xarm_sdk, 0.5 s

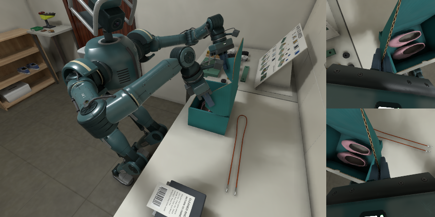R 542 -86 182, 46 23 -86, 54 -84 5, 2. L 536 218 183, 46 -21 -87, -51 -86 -6, 2. Base. Camera 633 -601 582, -38 67 -64, 89 46 -4
right.set_servo_cartesian([541.7, -85.9, 182.2, 176.3, -30.7, 34.3])
right.set_gripper_position(19)
left.set_servo_cartesian([536.2, 217.6, 182.8, -175.8, -29.7, -32.8])
left.set_gripper_position(19)
base.move(0.0, 0.0, 0.0)

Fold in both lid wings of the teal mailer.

right.set_servo_cartesian([524.3, -60.3, 170.7, 178.1, -36.2, 13.7])
right.set_gripper_position(25)
left.set_servo_cartesian([519.9, 192.2, 174.5, -177.5, -36.2, -12.3])
left.set_gripper_position(24)
